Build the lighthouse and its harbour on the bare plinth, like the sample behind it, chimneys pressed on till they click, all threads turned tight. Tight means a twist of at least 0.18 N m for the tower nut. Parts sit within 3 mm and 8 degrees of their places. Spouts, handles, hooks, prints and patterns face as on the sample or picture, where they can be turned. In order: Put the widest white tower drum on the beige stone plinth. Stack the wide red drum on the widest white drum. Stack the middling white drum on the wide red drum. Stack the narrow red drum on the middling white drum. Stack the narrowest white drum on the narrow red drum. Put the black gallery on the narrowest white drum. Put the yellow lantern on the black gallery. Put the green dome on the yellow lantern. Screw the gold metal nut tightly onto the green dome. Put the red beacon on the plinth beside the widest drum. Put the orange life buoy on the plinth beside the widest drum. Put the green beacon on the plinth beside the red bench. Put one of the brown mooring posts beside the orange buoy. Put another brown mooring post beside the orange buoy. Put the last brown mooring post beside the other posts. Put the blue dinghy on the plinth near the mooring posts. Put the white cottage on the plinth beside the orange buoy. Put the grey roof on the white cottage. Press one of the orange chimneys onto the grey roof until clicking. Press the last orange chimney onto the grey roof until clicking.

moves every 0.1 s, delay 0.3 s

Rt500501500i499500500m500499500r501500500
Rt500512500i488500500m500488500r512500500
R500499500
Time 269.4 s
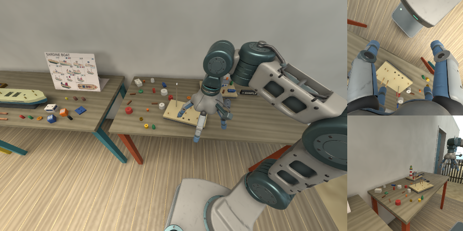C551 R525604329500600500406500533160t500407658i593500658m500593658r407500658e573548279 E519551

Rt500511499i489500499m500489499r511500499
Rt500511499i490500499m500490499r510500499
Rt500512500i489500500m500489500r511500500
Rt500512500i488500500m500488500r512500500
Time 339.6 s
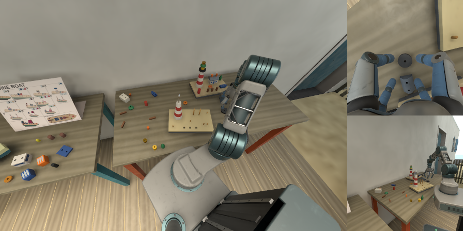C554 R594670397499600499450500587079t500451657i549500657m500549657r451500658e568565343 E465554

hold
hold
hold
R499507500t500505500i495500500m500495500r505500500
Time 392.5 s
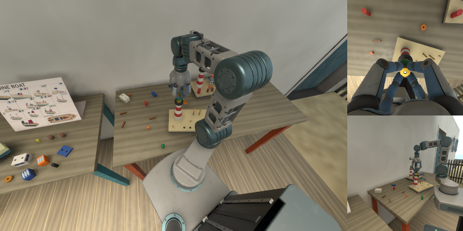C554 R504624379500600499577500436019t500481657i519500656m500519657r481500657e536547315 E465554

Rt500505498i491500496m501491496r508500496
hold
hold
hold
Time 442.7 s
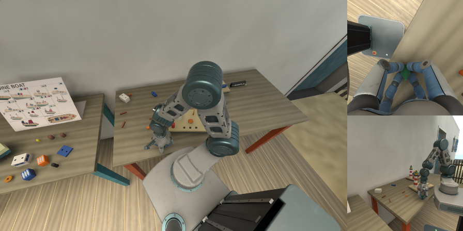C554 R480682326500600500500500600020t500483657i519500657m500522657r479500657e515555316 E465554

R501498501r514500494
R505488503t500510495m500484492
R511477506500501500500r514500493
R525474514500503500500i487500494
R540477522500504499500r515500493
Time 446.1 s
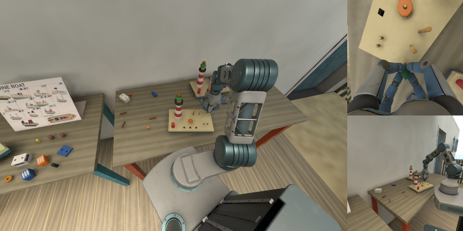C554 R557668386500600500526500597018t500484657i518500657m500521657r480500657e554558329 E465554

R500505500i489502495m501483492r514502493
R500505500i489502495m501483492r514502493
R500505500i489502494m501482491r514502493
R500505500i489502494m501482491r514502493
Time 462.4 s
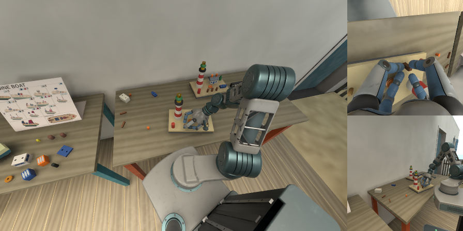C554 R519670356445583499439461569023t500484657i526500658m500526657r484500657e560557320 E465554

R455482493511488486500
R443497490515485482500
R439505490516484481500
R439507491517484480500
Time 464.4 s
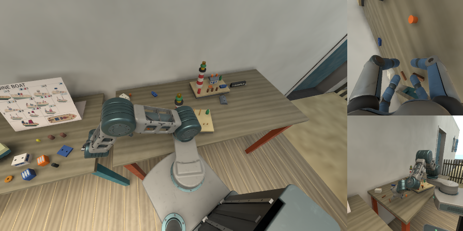C554 R419671361516563576417551476045t500468657i532500658m500532657r468500658e451581307 E465554

R501501502
hold
hold
hold
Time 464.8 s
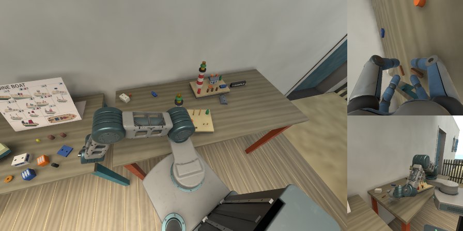C554 R414674363516557580423558474045t500468657i532500658m500532657r468500658e443587305 E465554

R493500500t500504500i495500500m500495500r505500500
R485500501t500510500i494500500
R483500501t500507500m500495500r505500500
R486500501t500505500i494500500m500495500r505500500
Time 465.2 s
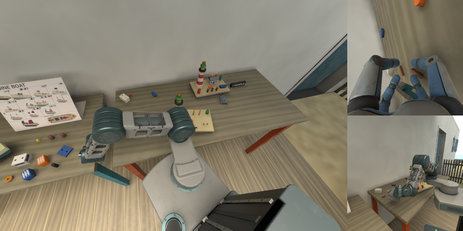C554 R413674363516558580423558474045t500468657i532500658m500532657r468500658e443588305 E465554

R492500500t500502500i495500500m500495500r505500500
Ri496500499m500497499r503500499
Rt500508497i488500495m500488495r512500495
Rt500503499i494500498m500494498r506500498
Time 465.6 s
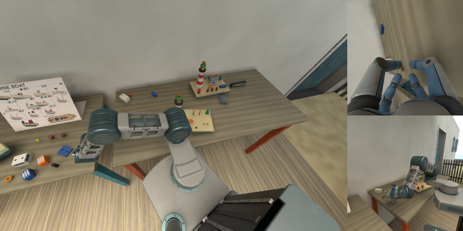C554 R407674364516558580423558474030t500476657i525500658m500525657r475500658e439590305 E465554

Rt500507497i488500495m500488495r512500495
Rt500496502i505500503m500505503r495500503
Ri507500503r494500503
hold
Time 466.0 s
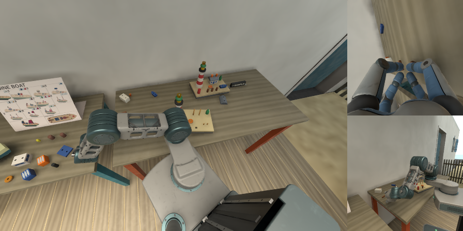C554 R407674364516558580423558474016t500482656i516500655m500517655r483500655e438590305 E465554

R500501500
R500507500
R500513500
R500516500
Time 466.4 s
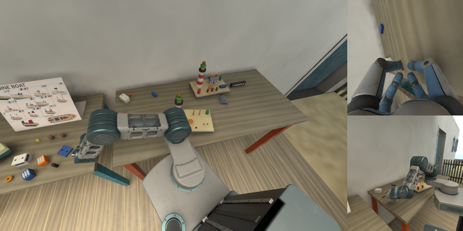C554 R407674364516558580423558474024t500478657i521500657m500521657r479500657e439590305 E465554

R500515500
R500511500
R500507500
hold
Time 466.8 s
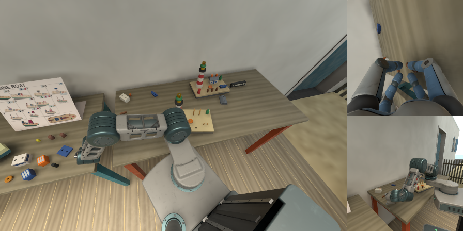C554 R407680364516557580423558474025t500478658i522500657m500522657r479500657e437594305 E465554

hold
Rt500506500i495500500m500495500r505500500
hold
Rr505500500
R500500500
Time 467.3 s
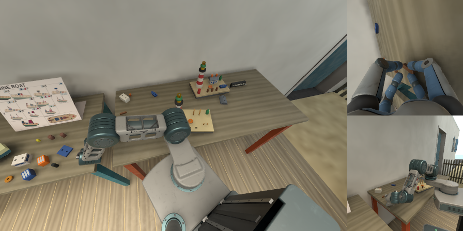C554 R407682364516557580423558474025t500478658i522500657m500522657r479500657e436595304 E465554

hold
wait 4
R502486500500500501500
R507472498499501502500
R522465495495505507500e534464508
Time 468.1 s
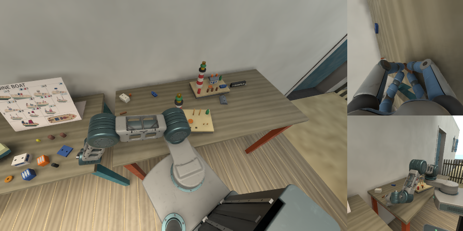C554 R407682364516558580423558474017t500484658i520500658m500520658r484500657e436595304 E465554

R538464491491510511500e552455513
R552471489487513515500
R558481486485515517500
R562485486484517518500
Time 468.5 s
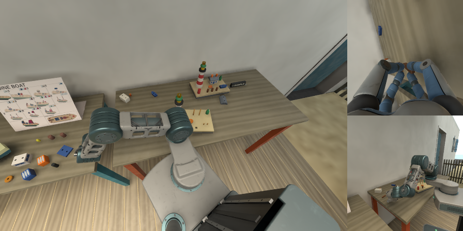C554 R411673363515561578419553474017t500484658i520500658m500520658r484500657e444586306 E465554

R563487486483517519500
R564487487483517519500e583457517
R565487489483517518500e584460516
R565489493483517518500e591471510
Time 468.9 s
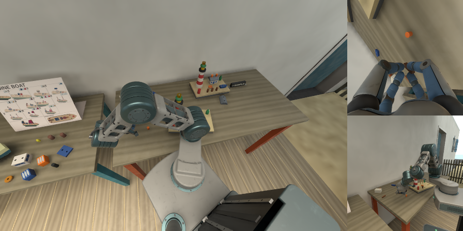C554 R435663356512578561405527485017t500484658i520500658m500520658r484500657e475566313 E465554

R566489496483517518500e596482497
R567488499483517518500e595490481
R566488501483516518500e583495462
R566489504483516518500e559498448
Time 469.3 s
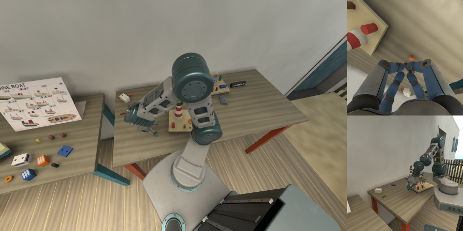C554 R462658351499592539400497506017t500484658i520500658m500520658r484500657e513550318 E465554

R566489507483517519500e532500448
R565488510484517520500e515502466
R565490511484516519500e512503492
R564500512485515518500e516506517
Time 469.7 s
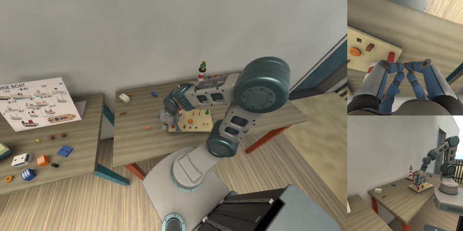C554 R490654350480596518409475533017t500484658i520500658m500520658r484500657e547547303 E465554

R560512510486514517500e526514533
R543526506490510513500e527515539
R525536503494506507500e522517536
R509535503e512513528
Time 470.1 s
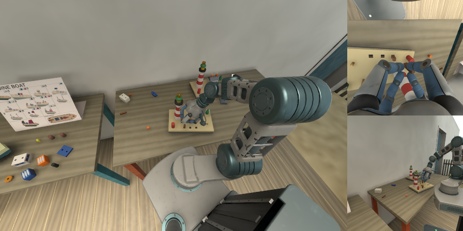C554 R516650354456590504429463560017t500484658i520500658m500520658r484500657e554548297 E465554

R503527500499501500500e506510518
R500514500
R500504500
R500500500
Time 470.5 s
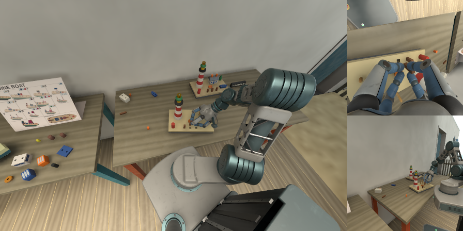C554 R529663356445583500441461571017t500484658i520500658m500520658r484500657e563555312 E465554

hold
hold
R499501500500500497500
R499503501500500493500
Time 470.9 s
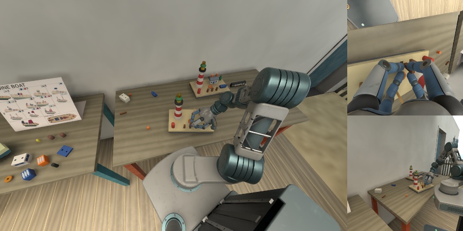C554 R529666356445583500441461571017t500484658i520500658m500520658r484500657e564556315 E465554

R499504501500499490500
R500504501500499493500
R500502500500500497500
R500503500
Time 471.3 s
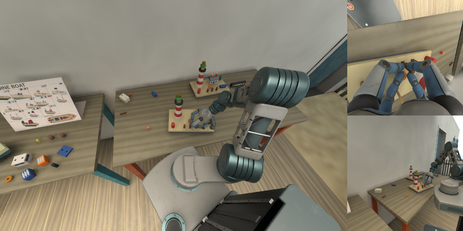C554 R529667356451587500439465571017t500484658i520500658m500520658r484500657e562555314 E465554

R500504500
R500505500
R500505500
hold
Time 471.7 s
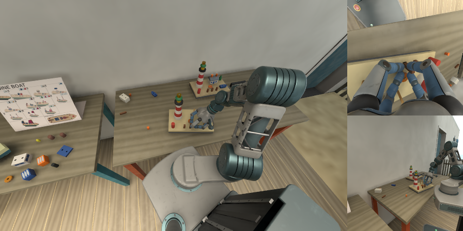C554 R529669356455589500437468571017t500484658i520500658m500520658r484500657e560554314 E465554

hold
hold
R500505500
R500509500
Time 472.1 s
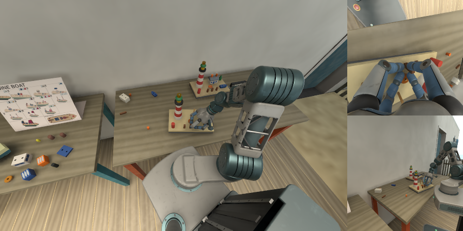C554 R529670356455589500437468571017t500484658i520500658m500520658r484500657e560555315 E465554

R500507500
hold
R500500500
hold
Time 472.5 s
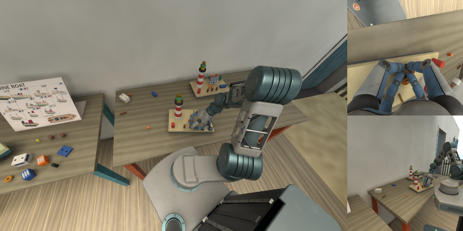C554 R529673356455589500437468571017t500484658i520500658m500520658r484500657e560556317 E465554

Ri505500500m500505500
hold
Ri505500499
Ri504500500m500504500
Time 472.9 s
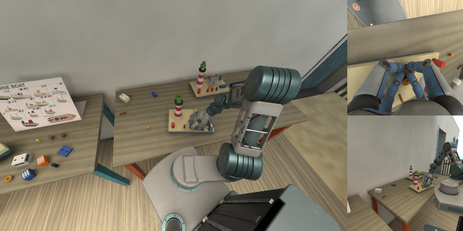C554 R529673356455589500437468571017t500484658i520500658m500520658r484500657e560556317 E465554

Rm500502499
Ri501500500
hold
hold
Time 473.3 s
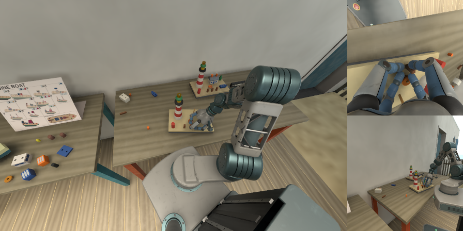C554 R529673356455589500437468571022t500484658i525500658m500525658r484500657e560556317 E465554

hold
hold
hold
hold
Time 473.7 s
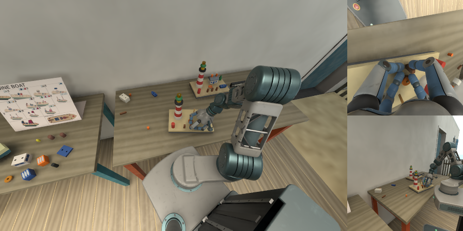C554 R529673356455589500437468571023t500484658i526500658m500526658r484500657e560556317 E465554

hold
hold
R506488500t500490500r490500500
R508475500499501500500t500484500i506500499m500506500r484500500
R494468497496505500500
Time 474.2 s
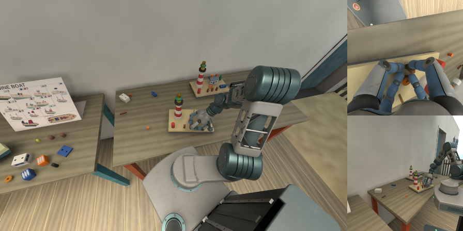C554 R529673356455589500437468571023t500484658i526500658m500526657r484500657e560556317 E465554

R474468494492509500500i505500500r491500500
R455480490487514500500
R443495487483519500500
R439503487482522500500i501500500m500501500
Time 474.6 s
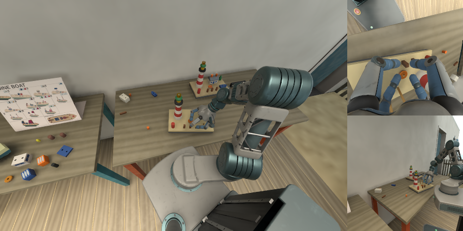C554 R528662355455589499441471575042t500469658i530500657m500530658r470500657e559553311 E465554

R438505487481523500500
R438505487480523500500e478503523
R438505487480524500500
R439505486480524500500
